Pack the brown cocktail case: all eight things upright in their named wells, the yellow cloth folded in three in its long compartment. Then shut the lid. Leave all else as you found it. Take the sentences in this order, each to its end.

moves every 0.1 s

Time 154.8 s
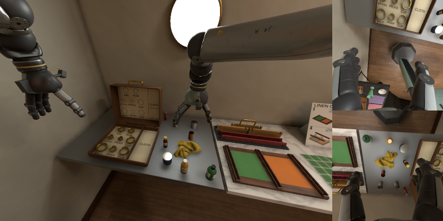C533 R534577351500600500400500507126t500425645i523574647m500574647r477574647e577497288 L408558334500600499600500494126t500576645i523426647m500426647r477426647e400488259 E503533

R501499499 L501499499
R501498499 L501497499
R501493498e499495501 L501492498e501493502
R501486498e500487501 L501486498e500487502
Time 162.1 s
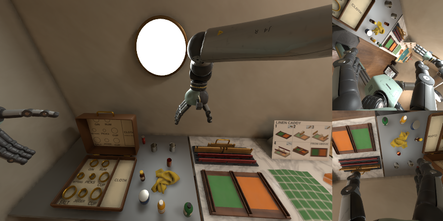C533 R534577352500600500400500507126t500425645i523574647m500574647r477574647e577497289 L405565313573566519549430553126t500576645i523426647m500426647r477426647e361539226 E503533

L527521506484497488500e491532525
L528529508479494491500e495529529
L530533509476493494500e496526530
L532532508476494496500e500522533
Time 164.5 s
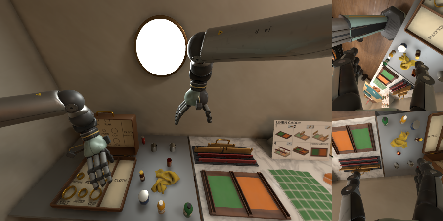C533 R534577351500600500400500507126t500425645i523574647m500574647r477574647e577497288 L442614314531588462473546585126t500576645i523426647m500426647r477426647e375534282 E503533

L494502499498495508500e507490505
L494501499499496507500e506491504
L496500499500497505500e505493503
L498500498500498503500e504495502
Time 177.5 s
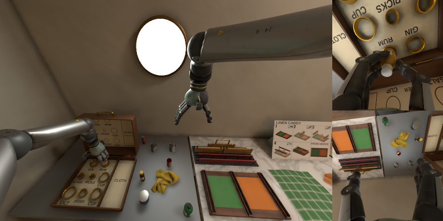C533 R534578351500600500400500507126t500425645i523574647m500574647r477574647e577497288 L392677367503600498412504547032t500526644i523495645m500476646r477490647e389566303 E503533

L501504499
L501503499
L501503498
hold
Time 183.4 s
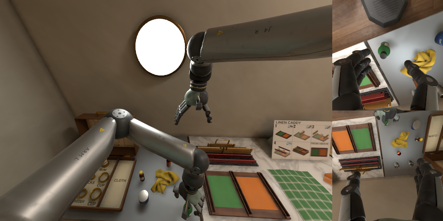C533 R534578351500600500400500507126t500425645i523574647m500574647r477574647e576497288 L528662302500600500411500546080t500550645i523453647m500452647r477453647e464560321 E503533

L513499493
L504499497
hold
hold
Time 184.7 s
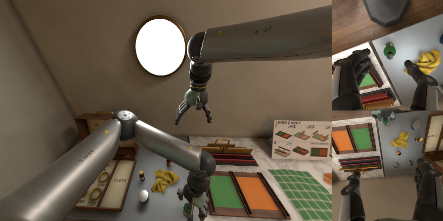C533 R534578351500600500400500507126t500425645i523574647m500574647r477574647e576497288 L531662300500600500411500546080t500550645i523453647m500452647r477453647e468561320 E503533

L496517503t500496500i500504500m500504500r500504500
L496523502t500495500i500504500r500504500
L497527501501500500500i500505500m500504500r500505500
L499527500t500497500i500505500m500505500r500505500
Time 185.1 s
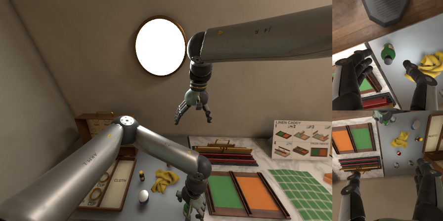C533 R534578351500600500400500507126t500425645i523574647m500574647r477574647e576497288 L530672302500600500411500546072t500546645i523457647m500456647r477457647e468567320 E503533

L499526500i500505500r500505500e505514497
L499521499t500496500i500505500m500505500r500505500
L500515499t500496500i500505500m500505500r500505500
L499508499t500496500i500505500m500505500r500505500
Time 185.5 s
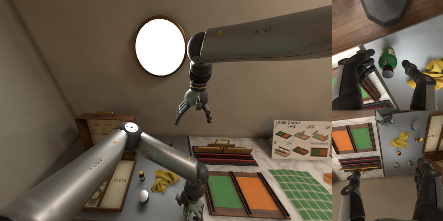C533 R534578351500600500400500507126t500425645i523574647m500574647r477574647e576497288 L530681302499600500411499546063t500543645i523463647m500462647r477463647e469572318 E503533

L499502499t500495500i500505500m500505500r500505500
Lt500495500i500505500m500505500r500505500
Lt500495500i500506500m500505500r500505500
Lt500495500i500506500m500506500r500506500
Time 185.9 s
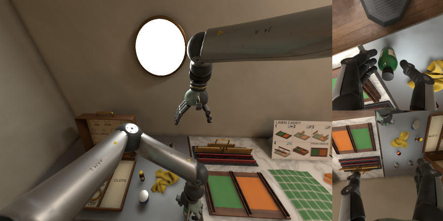C533 R534578351500600500400500507126t500425645i523574647m500574647r477574647e576497288 L530682302500600501411499546053t500538645i523469647m500467647r477468647e469573318 E503533

Lt500495500i500506500m500506500r500506500
Lt500495500i500506500m500506500r500506500
Lt500495500i500506500m500506500r500506500
Lt500494500i500506500m500500499r500506500
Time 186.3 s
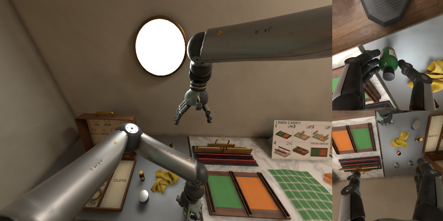C533 R534578351500600500400500507126t500425645i523574647m500574647r477574647e576497288 L530682302500600501411500546043t500533645i523476647m500473647r477475647e469573318 E503533

Lt500499500i500506500r500506500
Li500506500r500506500
Li500506500r500506500
Li500506499r500506499
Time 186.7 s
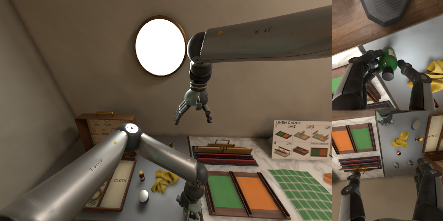C533 R534578351500600500400500507126t500425645i523574647m500574647r477574647e576497288 L530682302500600501411500546043t500532645i523482647m500471646r477482647e469573318 E503533

Li500507499m500500501r500506499
Lt500492498i500504499m500502500r500503499
Lt500479494i500508497m500509498r500508497
Lt500467487i500513494m500515495r500514494
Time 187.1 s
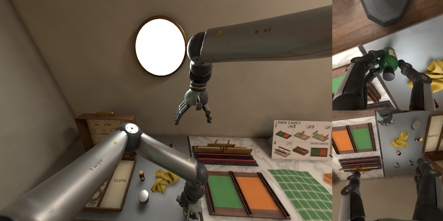C533 R534578351500600500400500507126t500425645i523574647m500574647r477574647e576497288 L530682302500600501411499546041t500531645i523485647m500473646r477484647e469573318 E503533

Lt500467486i500516493m500516495r500517493
Lt500467486i500517493m500518495r500518492
Lt500468487
L499497499
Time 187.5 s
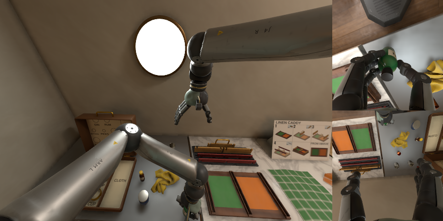C533 R534578351500600500400500507126t500425645i523574647m500574647r477574647e576497288 L530682302500600500411500546038t500529644i523486646m500473646r477484647e469573318 E503533

L499486499
L499472499
L497458499
L492450499500499500500
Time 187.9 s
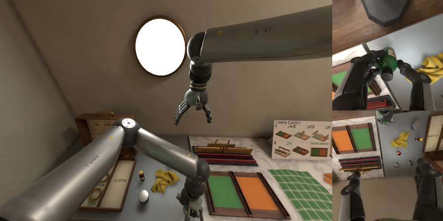C533 R534578351500600500400500507126t500425645i523574647m500574647r477574647e576497288 L530672302500600501411500547038t500529644i523486647m500473646r477484647e467566320 E503533

L477455500e474469508
L463465501500499500500e465465507
L452480501499498500500e458470505
L446491502499497500500e451482503
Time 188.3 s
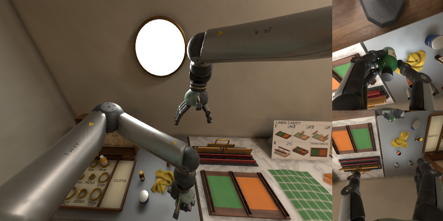C533 R534578351500600500400500507126t500425645i523574647m500574647r477574647e576498288 L519658303500600501411500545038t500529644i523486646m500473646r477485647e453553323 E503533

L443498502e446493501
L444499502500498500500e446496497
L445499501500497500500e446497493
L446499501e443501489
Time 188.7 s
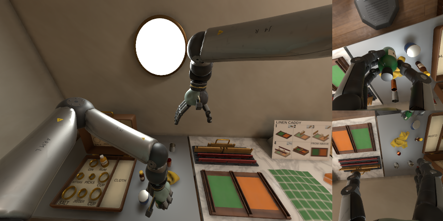C533 R534577351500600499400500507126t500425645i523574647m500574647r477574647e577497288 L492656304501600500409500541038t500529644i523486646m500473646r477485647e430550321 E503533

L447498502500498500500e440503485
L445499501500497500500
L445499502
L446500503500498500500
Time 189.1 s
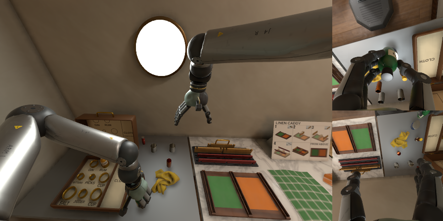C533 R534579351500600500400500507126t500425645i523574647m500574647r477574647e577498289 L469657305501600500408501538038t500529644i523486646m500473646r477485647e403552313 E503533

L446499506500497500500
L447499510e451499460
L450499517500498501500e461498463
L453498523500497501500e468499466
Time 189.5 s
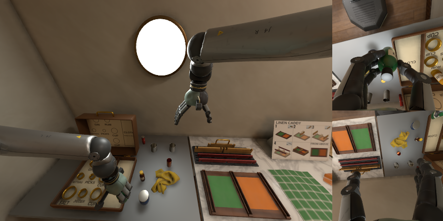C533 R534578351500600500400500507126t500425645i523574647m500574647r477574647e577497288 L446657310501600500406501535038t500529644i523486646m500473646r477485647e381551296 E503533

L455498528
L458499532500498500500
L459499534500498500500
L458498534501497500500
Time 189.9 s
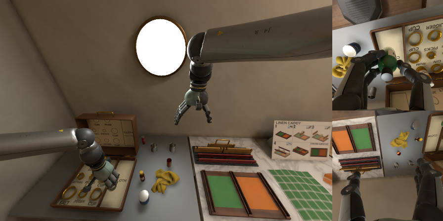C533 R534578351500600500400500507126t500425645i523574647m500574647r477574647e577497288 L426657324502600499405502532038t500529644i523486646m500473646r477485647e372552285 E503533

L458498533
L458498534500498501500e500497500
L458498534500498501500e504496506
L459497534501498501500e504498506
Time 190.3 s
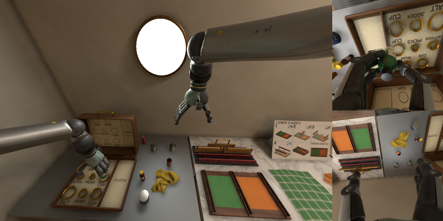C533 R534577351500600500400500507126t500425645i523574647m500574647r477574647e577497288 L410656337502600499404502529038t500529644i523486646m500473646r477485647e371551283 E503533

L458498534501497500500e506501509
L459498533e510503515
L458497533501498501500e513503519
L458499533501498501500e517509523
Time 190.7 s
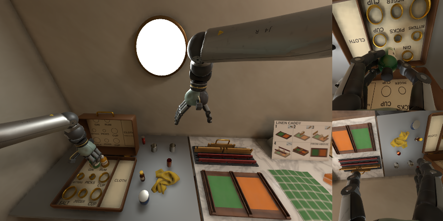C533 R534578351500600500400500507126t500425645i523574647m500574647r477574647e578497288 L389657354503600499403503525038t500529644i523486647m500473646r477485647e375553288 E503533

L459504532500498501500
L462511530500498501500
L472521523501498501500
L482528515
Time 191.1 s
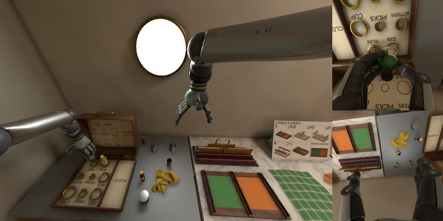C533 R534578351500600500400500507126t500425645i523574647m500574647r477574647e578497288 L374662366503600499403503522038t500529644i523486646m500473646r477485647e384559299 E503533

L491526506
L497519501
L500509498
hold
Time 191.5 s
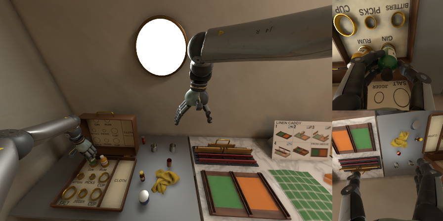C533 R534578351500600500400500507126t500425645i523574647m500574647r477574647e578497288 L371672368503600499403503522038t500529644i523486646m500473646r477485647e389566303 E503533

hold
hold
hold
L501498498
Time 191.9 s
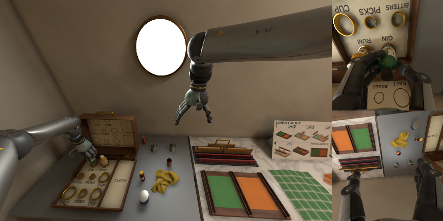C533 R534578351500600500400500507126t500425645i523574647m500574647r477574647e578497288 L371672369502600500402502522038t500529644i523486646m500473646r477485647e389566303 E503533

L502498497
L503497497
hold
hold
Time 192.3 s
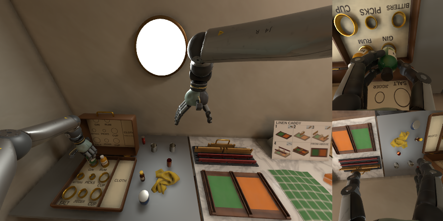C533 R534578351500600500400500507126t500425645i523574647m500574647r477574647e578497288 L371672368502600500402502522038t500529644i523486646m500473646r477485647e388566302 E503533

Lt500469488m500519494r500519492
hold
L501499498
L501501498
L500503498501500499500
L500503499
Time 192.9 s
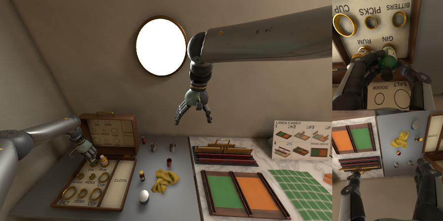C533 R534578351500600500400500507126t500425645i523574647m500574647r477574647e578497288 L371673368503600500403503522038t500529644i523486646m500473646r477485647e389567302 E503533

L500503499
L501504498
L501504498
L502503498
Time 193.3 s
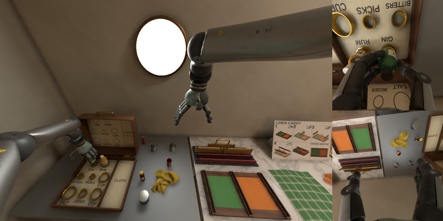C533 R534578351500600500400500507126t500425645i523574647m500574647r477574647e578497288 L371675368503600500403503522038t500529644i523486646m500473646r477485647e389568303 E503533

L502503498
L501504498
L501504498
L501504498
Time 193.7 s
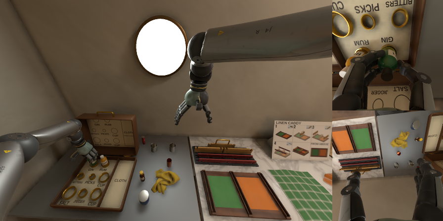C533 R534578351500600500400500507126t500425645i523574647m500574647r477574647e578497288 L371678368503600500403503522038t500529644i523486646m500473646r477485647e390570303 E503533

L501503499
L501503498
L502503498
L502503498
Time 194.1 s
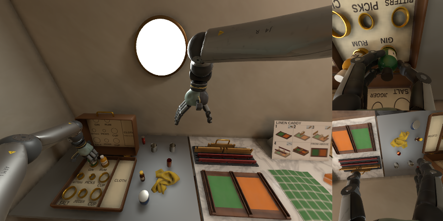C533 R534578351500600500400500507126t500425645i523574647m500574647r477574647e578497288 L371680368503600500403503522038t500529644i523486646m500473646r477485647e392572304 E503533

hold
hold
hold
L501500498t500472490i500515494m500517495r500517493
Lt500487496i500507497m500508498r500508497
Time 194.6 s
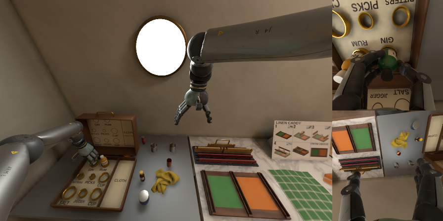C533 R534578351500600500400500507126t500425645i523574647m500574647r477574647e577497288 L371681369503600500402503522039t500529644i523486646m500473646r477484647e392573304 E503533

Lt500501500i500500501m500500501r500500501
Li500499500m500499500r500499500
hold
Lt500500499i500499500m500499500r500499500
Lt500501500i500498500m500498500r500498500
Lt500505500i500493500m500494500r500493500
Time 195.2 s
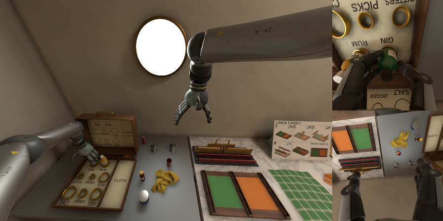C533 R534578351500600500400500507126t500425645i523574647m500574647r477574647e577497288 L371681369503600500403503522044t500532644i523483647m500470647r477482647e392573304 E503533

Lt500510501i500484500m500491500r500485499
Lt500513501i500478499m500489500r500477499
Lt500511500i500481499m500490500r500482499
Lt500506500i500489500m500494500r500490500
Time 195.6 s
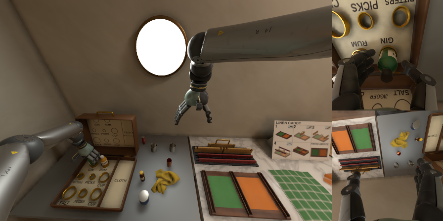C533 R534578351500600500400500507126t500425645i523574647m500574647r477574647e578497288 L371681369503600500403503522067t500543645i523462646m500458647r477461646e392573304 E503533

Lt500502500i500496500m500498500r500497500
Lt500499500m500501500
Lt500498500m500502500
L502490498t500497500
L502478497t500498500m500502500
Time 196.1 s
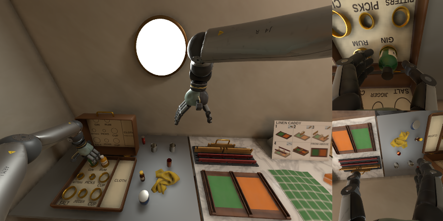C533 R534578351500600499400500507126t500425645i523574647m500574647r477574647e578497288 L371679369503600500403503522066t500543645i523460646m500459647r477460646e391572304 E503533

L509465495
L519459492
L533465489
L544479486e489484490
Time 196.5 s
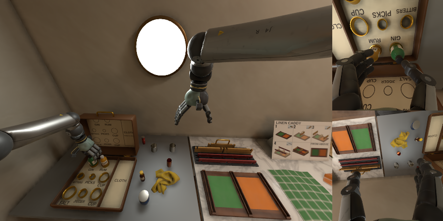C533 R534578351500600500400500507126t500425645i523574647m500574647r477574647e578497288 L381664366503600501403503522065t500542645i523460646m500460647r477460646e383561298 E503533

L550490485e494489495
L553496486
L552499485499499500500
L552499484
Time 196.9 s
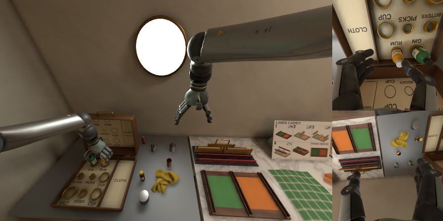C533 R534578351500600499400500507126t500425645i523574647m500574647r477574647e577497288 L400663360502600500402502522065t500542645i523460646m500460647r477460646e380558295 E503533

L552499484500500500500
L552499485
Re497501502 L553499485500500500500e514500514
L552499485e516498516
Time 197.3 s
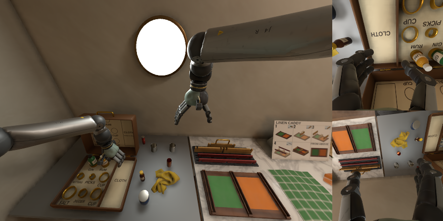C533 R534578351500600500400500507126t500425645i523574647m500574647r477574647e577497288 L425663354501600501402501522065t500542645i523460646m500460647r477460646e384558299 E503533

L552499485
L552499484499500501500
L552499484
L551499485
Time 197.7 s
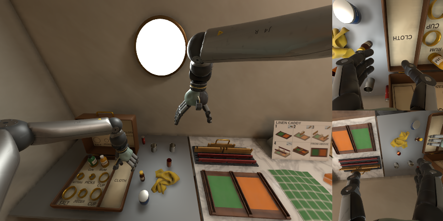C533 R534578351500600500400500507126t500425645i523574647m500574647r477574647e577497288 L444663348500600500402500521065t500542645i523460646m500460647r477460646e392559306 E503533

L548499486
L542500487e526502517
L532502489
L522503493
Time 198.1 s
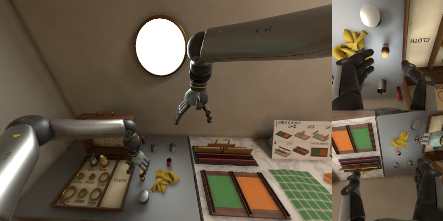C533 R534577351500600500400500507126t500425645i523574647m500574647r477574647e577497288 L462664343500600500402500522065t500542645i523460646m500460647r477460646e402560312 E503533

L512502495
L504500498
hold
hold
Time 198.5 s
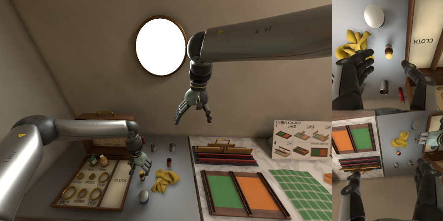C533 R534577351500600500400500507126t500425645i523574647m500574647r477574647e577497288 L464664342500600500402500522065t500542645i523460646m500460647r477460646e404561313 E503533

hold
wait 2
L500500500
hold
hold
